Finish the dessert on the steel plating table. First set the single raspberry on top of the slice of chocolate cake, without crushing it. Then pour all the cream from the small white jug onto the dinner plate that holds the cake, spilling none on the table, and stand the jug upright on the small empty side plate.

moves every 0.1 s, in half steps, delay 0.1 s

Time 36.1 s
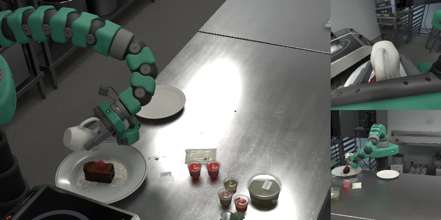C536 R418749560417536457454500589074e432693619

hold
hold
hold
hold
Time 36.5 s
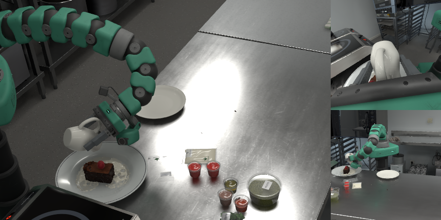C536 R418749560417536457454500589074e432693619

hold
hold
hold
hold
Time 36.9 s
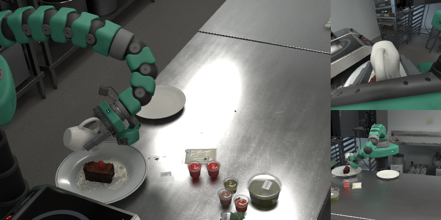C536 R418749560417536457454500589074e432693619

hold
hold
hold
hold
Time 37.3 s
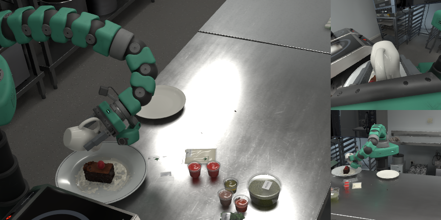C536 R418749560417536457454500589074e432693619

hold
hold
hold
hold
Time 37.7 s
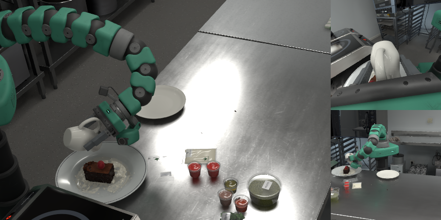C536 R418749560417536457454500589074e432693619

hold
hold
hold
hold
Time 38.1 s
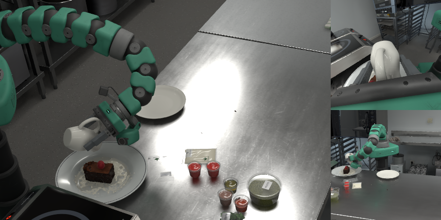C536 R418749560417536457454500589074e432693619

hold
hold
hold
hold
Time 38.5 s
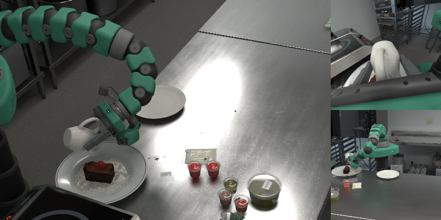C536 R418749560417536457454500589074e432693619

hold
hold
R493500497506500490500
R490506494512500479500
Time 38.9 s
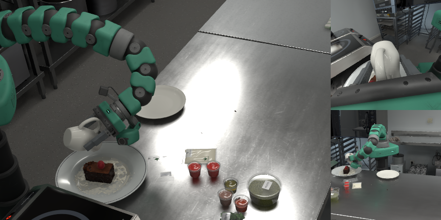C536 R418749560417536457454500589074e432693619

R486508492516500470500
R485510494518500466500
R487504495518500464500
R487504495518500464500
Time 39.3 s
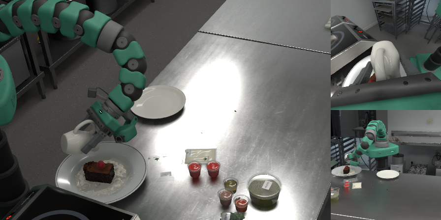C536 R415752559427556461453500588074e425680614

R489502496520502465500
R488502497519502467500
R493500495518500466500
R493500502518500466500
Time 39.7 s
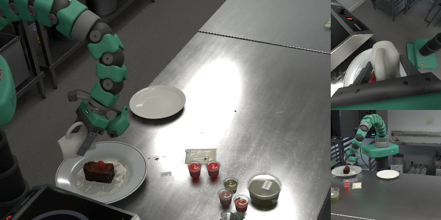C536 R413753558444578471454500589074e411666606

R500494506518502466500
R507496516518504466500
R516496526518506466500
R524494533518508466500
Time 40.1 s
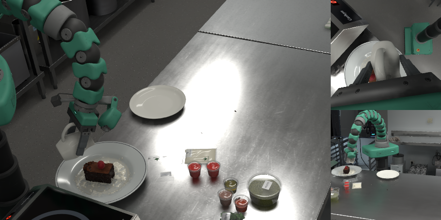C536 R413754559466592482454500589074e396657598

R530494544518510466500
R536494551516510465500
R540496557515512467500
R546494559516512465500
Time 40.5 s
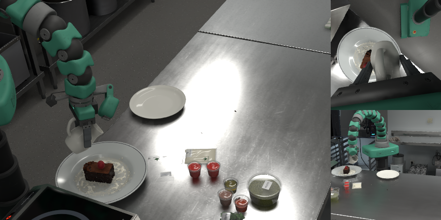C536 R419754568490599495460500592074e384652595

R548492564514512465500
R549494567513514466500
R555494569513516466500
R555496573511516466500
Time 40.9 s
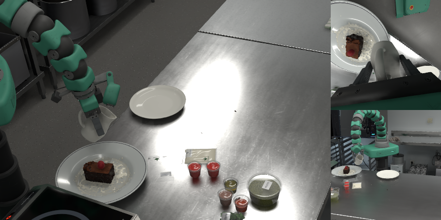C536 R430753581515599504469500595074e376651594

R555494573509516465500
R556498578509516465500
R559500579508516464500
R562502582508518464500
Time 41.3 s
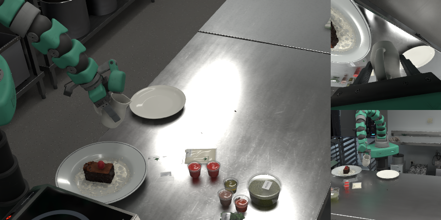C536 R443753597540591507481501598074e373651598

R564504588507518466500
R564506588504518467500
R563512587503518471500
R562514582501518470500
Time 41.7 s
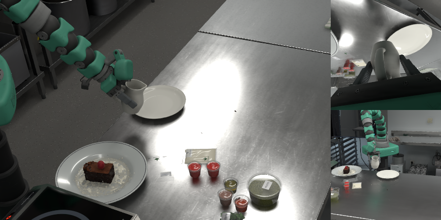C536 R457754616563578503494500600074e381654610

R557522580499518474500
R551526574498516478500
R541526555498512482500
R526526538498508488500
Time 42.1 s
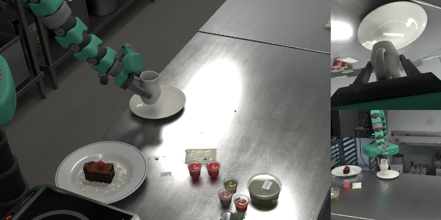C536 R471758633576565494508500600074e396661632

R512518520
hold
hold
hold
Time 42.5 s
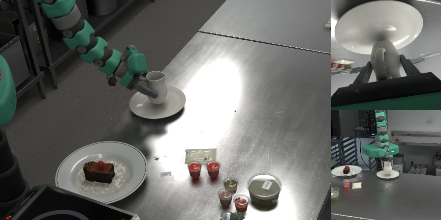C536 R474763638579561491511500599074e402666640

hold
hold
hold
hold
